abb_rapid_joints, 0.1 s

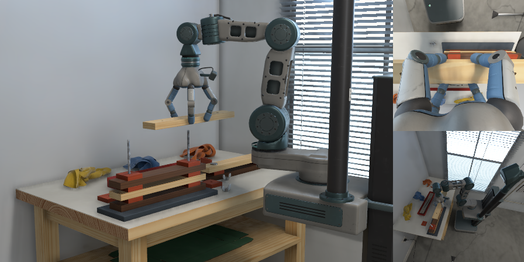R joints -14 -8 -15 112 2 84 -19, 454 134 1109, -1 -1 -100, 77 64 -1, 78, tips 0 -48 157, 48 0 157, 0 48 157, -49 0 157. Torso joints 592. Base. Camera -646 1482 1337, 62 -77 -16, -78 -62 0
MoveAbsJ [-14.3,-8.2,-15.4,111.6,1.6,84.3,-18.8], vmax, fine, tool0;
g_MoveTo 77.6;
Set_thumb [0.0,-48.1,156.6];
Set_index [48.3,0.0,157.0];
Set_middle [0.0,48.5,157.2];
Set_ring [-48.6,0.0,157.4];
Set_torso [591.7];
Set_base [0.0,0.0,0.0];

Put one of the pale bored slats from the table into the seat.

MoveAbsJ [-19.0,-7.7,-6.8,103.5,-0.6,83.4,-12.4], vmax, fine, tool0;
g_MoveTo 62.9;
Set_thumb [0.0,-27.5,150.9];
Set_index [15.7,0.0,146.2];
Set_middle [0.0,15.5,145.9];
Set_ring [-15.1,0.0,146.0];
Set_base [0.1,0.0,0.0];
